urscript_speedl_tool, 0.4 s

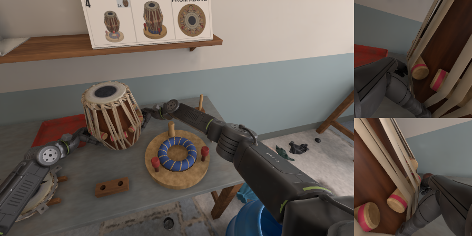R -185 499 504, -72 57 -39, -48 0 88, 81, tips 10 -11 103, 16 93 103, 3 90 105, -11 90 102, -24 87 86. L -335 497 421, 71 57 41, 49 1 -87, 81, tips 12 11 103, 15 -88 104, 3 -89 106, -11 -90 102, -23 -88 86. Base. Head -14 43. Camera 1289, 0 68 73, 100 0 0

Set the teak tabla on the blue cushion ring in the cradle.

speedl(in_tool([0.005, 0.000, 0.010, 0.00, 0.00, 0.00]), a=5) # right
rq_move(3) # right
set_thumb([0.005, 0.001, -0.001]) # right
set_index([0.003, -0.007, 0.003]) # right
set_middle([0.000, 0.000, 0.000]) # right
set_ring([0.000, 0.000, 0.000]) # right
set_little([0.000, 0.000, 0.000]) # right
speedl(in_tool([0.005, -0.003, 0.011, 0.00, 0.00, 0.00]), a=5) # left
rq_move(8) # left
set_thumb([0.002, -0.002, 0.000]) # left
set_index([0.005, -0.003, -0.001]) # left
set_middle([0.000, 0.000, 0.000]) # left
set_ring([0.000, 0.000, 0.000]) # left
set_little([0.000, 0.000, 0.000]) # left
set_base([0.000, 0.000, -0.002])
set_head([0.00, 0.00])
